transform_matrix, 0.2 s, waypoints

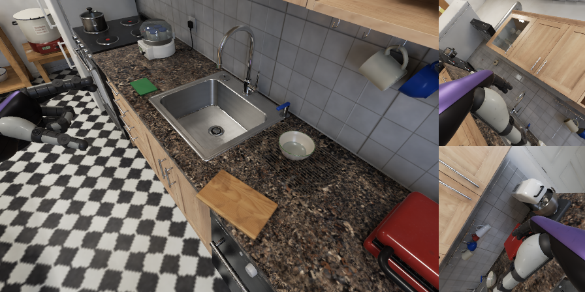R 706 -133 356, 52 84 -12, 78 -53 -32, 168, tips 26 -18 216, 37 182 218, 7 183 219, -22 184 213, -49 181 180. L 470 765 304, 90 -41 -12, -43 -86 -28, 168, tips 26 19 216, 41 -182 218, 11 -183 219, -17 -70 116, -37 -67 109. Camera 470 155 693, 42 54 -73, 80 -60 1
right matrix: 0.334 0.785 0.522 0.706 -0.070 -0.532 0.844 -0.133 0.940 -0.319 -0.122 0.356; gripper: 0.168; thumb: 0.026 -0.018 0.216; index: 0.037 0.182 0.218; middle: 0.007 0.183 0.219; ring: -0.022 0.184 0.213; little: -0.049 0.181 0.180
left matrix: -0.015 -0.430 0.902 0.470 -0.298 -0.860 -0.415 0.765 0.954 -0.275 -0.115 0.304; gripper: 0.168; thumb: 0.026 0.019 0.216; index: 0.041 -0.182 0.218; middle: 0.011 -0.183 0.219; ring: -0.017 -0.070 0.116; little: -0.037 -0.067 0.109

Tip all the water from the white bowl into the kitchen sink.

right matrix: 0.334 0.784 0.523 0.706 -0.070 -0.532 0.844 -0.134 0.940 -0.318 -0.123 0.355
left matrix: 0.020 -0.440 0.898 0.500 -0.303 -0.858 -0.414 0.750 0.953 -0.264 -0.151 0.295; thumb: 0.026 0.018 0.216; middle: 0.010 -0.183 0.219; little: -0.037 -0.067 0.107
